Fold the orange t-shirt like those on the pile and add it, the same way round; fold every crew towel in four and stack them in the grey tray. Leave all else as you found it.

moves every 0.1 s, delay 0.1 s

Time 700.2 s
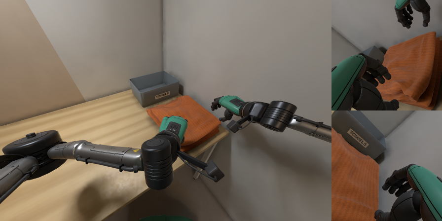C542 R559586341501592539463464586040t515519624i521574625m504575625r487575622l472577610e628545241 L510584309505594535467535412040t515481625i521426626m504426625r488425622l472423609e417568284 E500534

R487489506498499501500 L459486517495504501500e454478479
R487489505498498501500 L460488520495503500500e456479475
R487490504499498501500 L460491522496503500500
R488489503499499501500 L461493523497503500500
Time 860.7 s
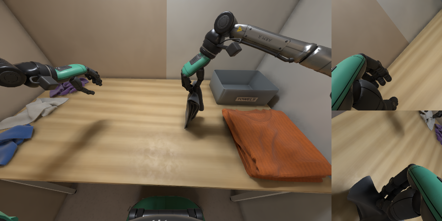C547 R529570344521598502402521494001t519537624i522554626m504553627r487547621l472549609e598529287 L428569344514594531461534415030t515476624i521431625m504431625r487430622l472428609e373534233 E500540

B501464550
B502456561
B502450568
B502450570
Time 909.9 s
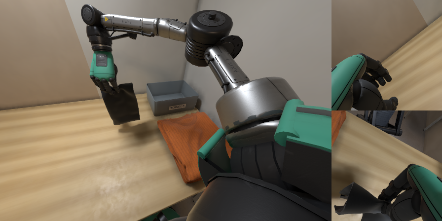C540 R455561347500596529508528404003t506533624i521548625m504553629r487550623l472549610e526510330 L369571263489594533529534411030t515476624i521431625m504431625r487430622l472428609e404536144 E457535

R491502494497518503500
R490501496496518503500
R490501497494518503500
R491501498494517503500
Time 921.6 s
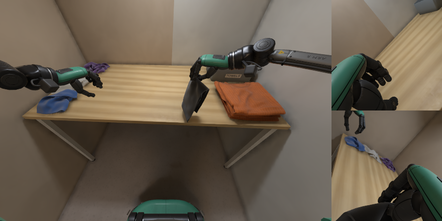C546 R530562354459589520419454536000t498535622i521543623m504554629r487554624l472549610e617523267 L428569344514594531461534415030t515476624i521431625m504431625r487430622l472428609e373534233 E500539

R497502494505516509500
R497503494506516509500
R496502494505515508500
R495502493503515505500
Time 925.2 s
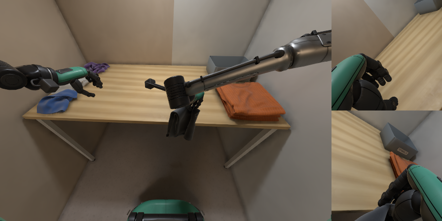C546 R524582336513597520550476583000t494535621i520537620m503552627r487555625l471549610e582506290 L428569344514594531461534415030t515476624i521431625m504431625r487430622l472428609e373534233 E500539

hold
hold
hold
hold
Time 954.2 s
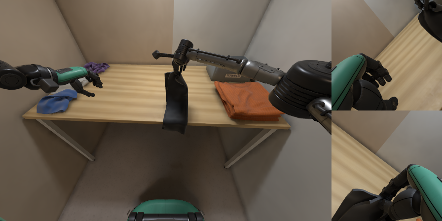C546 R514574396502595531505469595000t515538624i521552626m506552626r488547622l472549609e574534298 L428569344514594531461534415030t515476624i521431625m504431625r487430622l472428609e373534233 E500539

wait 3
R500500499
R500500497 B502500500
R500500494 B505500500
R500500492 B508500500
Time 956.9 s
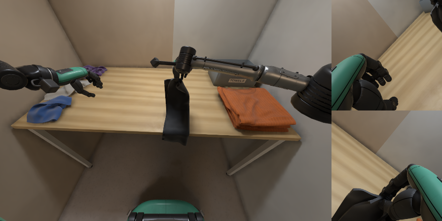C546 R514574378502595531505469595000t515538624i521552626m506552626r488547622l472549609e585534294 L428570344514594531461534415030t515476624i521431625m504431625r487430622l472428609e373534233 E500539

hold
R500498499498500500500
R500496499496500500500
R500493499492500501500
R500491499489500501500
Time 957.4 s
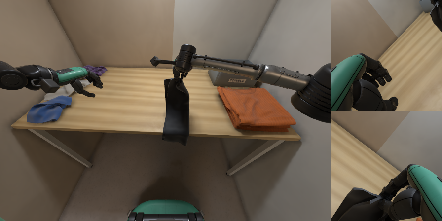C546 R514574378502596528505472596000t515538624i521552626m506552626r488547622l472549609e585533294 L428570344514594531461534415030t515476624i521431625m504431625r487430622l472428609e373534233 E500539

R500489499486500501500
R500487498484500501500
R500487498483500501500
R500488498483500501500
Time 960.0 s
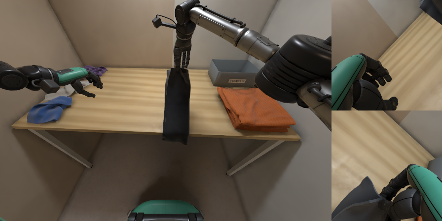C546 R515562382499598478505522597000t515538624i521552626m506552626r488547622l472549609e562524299 L428570344514594531461534415030t515476624i521431625m504431625r487430622l472428609e373535233 E500539

R501501512509500500500
R501501508506500500500
R500500504
hold
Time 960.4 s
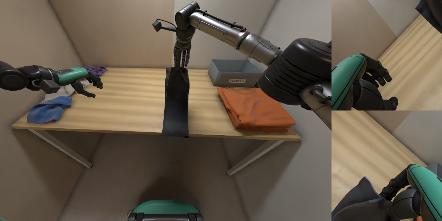C546 R515563386499599489505511599000t515538624i521552626m506552626r488547622l472549609e564526299 L428570344514594531461534415030t515476624i521431625m504431625r487430622l472428609e373535233 E500539

hold
hold
hold
hold
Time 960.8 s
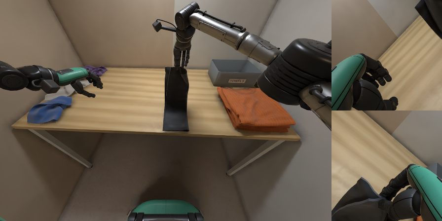C546 R515563386499599489505511599000t515538624i521552626m506552626r488547622l472549609e564526299 L428570344514594531461534415030t515476624i521431625m504431625r487430622l472428609e373535233 E500539

hold
hold
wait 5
R500498499
R500497498501500500500
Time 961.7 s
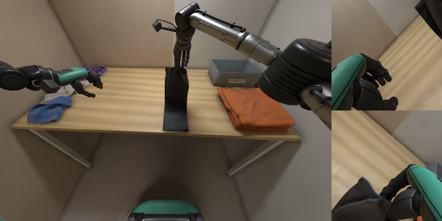C546 R515563386499599489505511599000t515538624i521552626m506552626r488547622l472549609e564526299 L428570344514594531461534415030t515476624i521431625m504431625r487430622l472428609e373535233 E500539

R500496497
R501495496
R500492495
R500490493501500500500
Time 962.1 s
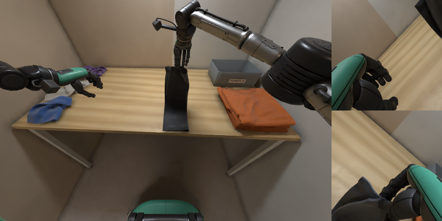C546 R515561385499599490505510599000t515538624i521552626m506552626r488547622l472549609e566525299 L428570344514594531461534415030t515476624i521431625m504431625r487430622l472428609e373535233 E500539

R499489491
R500487490502500500500
R500485489
R500484488502500500500
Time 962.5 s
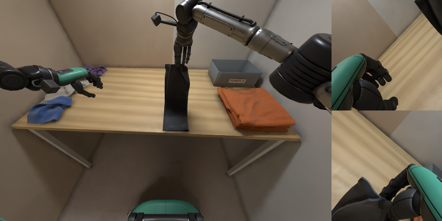C546 R515557382499600492505508600000t515538624i521552626m506552626r488547622l472549609e569524298 L428570344514594531461534415030t515476624i521431625m504431625r487430622l472428609e373535233 E500539

R499483485502500499500e511490496
R500481484502500499500
R499480483502500500500
R499481482502500500500
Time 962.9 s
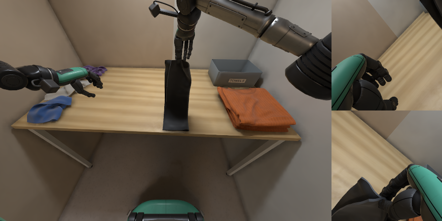C546 R515550376500600495505505600000t515538624i521552626m506552626r488547622l472549609e574520296 L428570344514594531461534415030t515476624i521431625m504431625r487430622l472428609e373535233 E500539

R499482482503500500500
R499482482503500500500
R499482482503500500500
R499482481503500499500
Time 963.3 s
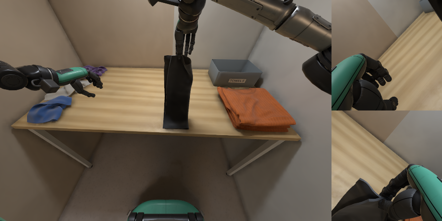C546 R514542369500600500505500600000t515538624i521552626m506552626r488547622l472549609e579518294 L428570344514594531461534415030t515476624i521431625m504431625r487430622l472428609e373535233 E500539

R499483480503500500500
R499483480503500500500e509491494
R499483480503500500500e509490493
R499483479503500499500
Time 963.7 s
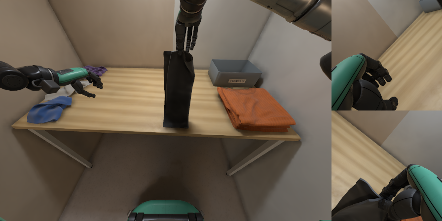C546 R514536361500600505505495600000t515538624i521552626m506552626r488547622l472549609e583515292 L428570344514594531461534415030t515476624i521431625m504431625r487430622l472428609e373535233 E500539

R499485479503500499500
R499482479503500500500
R499485478503500500500
R499487477503500500500
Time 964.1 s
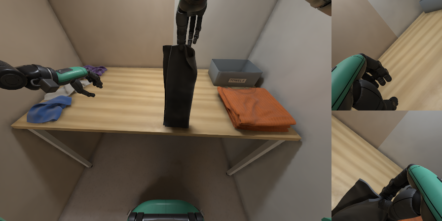C546 R513529352500600510505490599000t515538624i521552626m506552626r488547622l472549609e586511290 L428569344514594531461534415030t515476624i521431625m504431625r487430622l472428609e373534233 E500539

R499490477503500500500
R499493477503500500500
R499496476502500499500e507494494
R499498474501500499500
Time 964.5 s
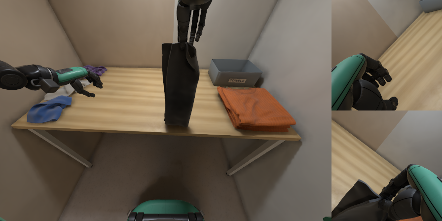C546 R513525343500599515506485599000t515538624i521552626m506552626r488547622l472549609e589510288 L428570344514594531461534415030t515476624i521431625m504431625r487430622l472428609e373534233 E500539

R498498474501500500500
R498499474501500500500
R499502475501500500500
R499506476
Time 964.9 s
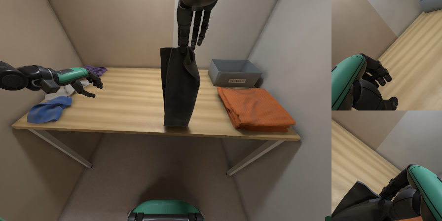C546 R513525333501599517506483598000t515538624i521552626m506552626r488547622l472549609e591508286 L428570344514594531461534415030t515476624i521431625m504431625r487430622l472428609e373535234 E500539

R499510480
R499513484
R499514491
R500513496
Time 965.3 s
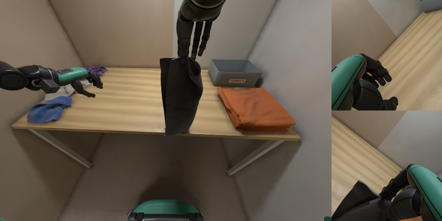C546 R512530325500598517505483598000t515538624i521552626m506552626r488547622l472549609e593509285 L428570344514594531461534415030t515476624i521431625m504431625r487430622l472428609e373535234 E500539

R500512499e503502499
R500512499
R500510499
R500508500
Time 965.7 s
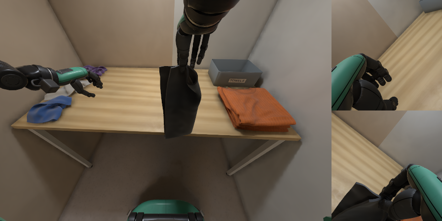C546 R512534324501599517505483598000t515538624i521552626m506552626r488547622l472549609e594510285 L428570344514594531461534415030t515476624i521431625m504431625r487430622l472428609e373534233 E500539

R500505500
R500503500
hold
hold
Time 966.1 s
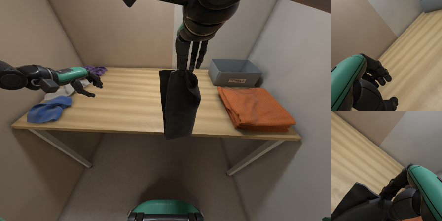C546 R512537324501599517505483598000t515538624i521552626m506552626r488547622l472549609e594512285 L428569344514594531461534415030t515476624i521431625m504431625r487430622l472428609e373534233 E500539

hold
hold
hold
hold
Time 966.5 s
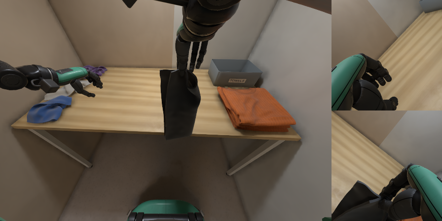C546 R512537325501599517505483598000t515538624i521552626m506552626r488547622l472549609e594512285 L428570344514594531461534415030t515476624i521431625m504431625r487430622l472428609e373534233 E500539

hold
hold
hold
hold
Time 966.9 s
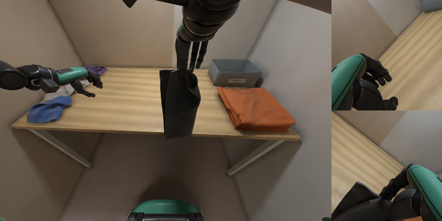C546 R512537325501599517505483598000t515538624i521552626m506552626r488547622l472549609e594512285 L428570344514594531461534415030t515476624i521431625m504431625r487430622l472428609e373534233 E500539

hold
hold
hold
hold
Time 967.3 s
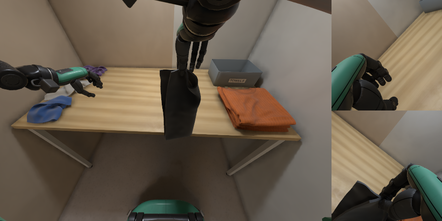C546 R512537325501599517505483598000t515538624i521552626m506552626r488547622l472549609e594512285 L428570344514594531461534415030t515476624i521431625m504431625r487430622l472428609e373534233 E500539

R500498499
R500496499499500500500
R500493498498500500500
R500490497497500500500
R500488495496500500500
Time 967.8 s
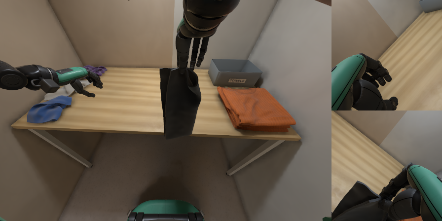C546 R512535324501599515505485599000t515538624i521552626m506552626r488547622l472549609e594511285 L428570344514594531461534415030t515476624i521431625m504431625r487430622l472428609e373534233 E500539

R500488493495500500500
R499489490495500500500e498488496
R499491488494500500500e500484493
R499493486494500500500e500485493
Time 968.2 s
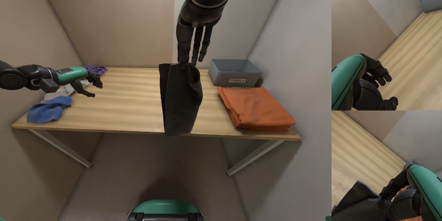C546 R512530320501600509506491599000t515538624i521552626m506552626r488547622l472549609e593508285 L428569344514594531461534415030t515476624i521431625m504431625r487430622l472428609e373534233 E500539

R499495486493500500500e501488494
R500501486493500501500e502491494
R500506488494500501500e501495496
R500511492495500500500e503501499
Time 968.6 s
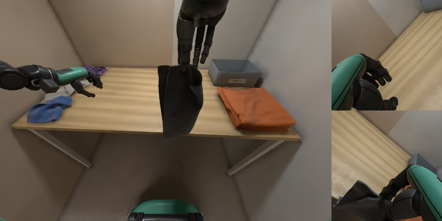C546 R512530315500600499506501600000t515538624i521552626m506552626r488547622l472549609e593503282 L428570344514594531461534415030t515476624i521431625m504431625r487430622l472428609e373535233 E500539

R500513495496500500500
R499512498
R500510499
R500508500
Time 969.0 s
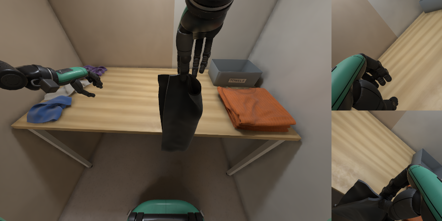C546 R512535313500600495506505600000t515538624i521552626m506552625r488547622l472549609e594504282 L428570344514594531461534415030t515476624i521431625m504431625r487430622l472428609e373534233 E500539

R500505500
R500502500
hold
hold
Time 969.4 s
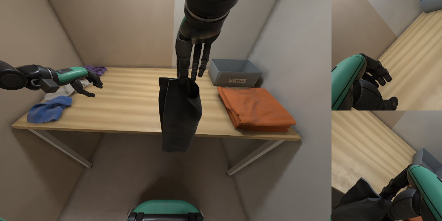C546 R512537313500600495506505600000t515538624i521552626m506552625r488547622l472549609e594505282 L428570344514594531461534415030t515476624i521431625m504431625r487430622l472428609e373534233 E500539

hold
hold
hold
hold
